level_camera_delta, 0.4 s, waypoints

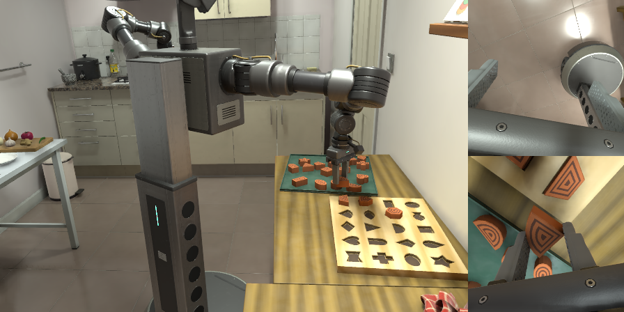R 352 565 1294, 0 100 0, -77 1 -64, 40. L -351 337 2018, 0 100 0, 76 0 -65, 110. Base. Camera 1433, -2 34 94, 100 5 0

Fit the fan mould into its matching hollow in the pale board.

R491504400500560501491 L500500500 B500500500
